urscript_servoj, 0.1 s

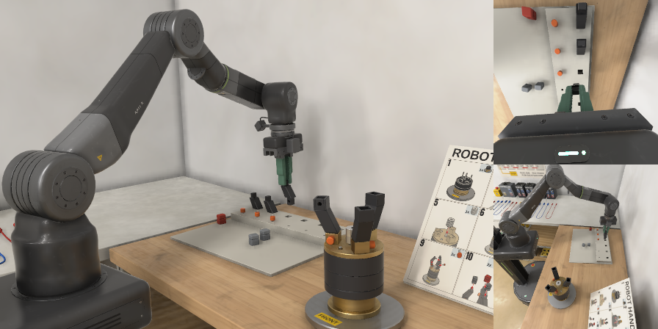R joints -7 60 49 -2 72 99, 736 14 135, -1 -3 -100, 100 -3 -1, 13. Torso joints 529. Base. Camera -393 -896 466, 72 67 -19, 67 -74 -4
servoj([-0.1262, 1.0414, 0.8524, -0.0310, 1.2558, 1.7344])
rq_move(225)
set_torso([0.529])
set_base([0.000, 0.000, 0.0000])

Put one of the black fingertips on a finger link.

servoj([-0.0622, 0.9522, 0.9621, -0.0269, 1.2414, 1.5386])
rq_move(254)
set_base([0.000, 0.000, 0.0003])
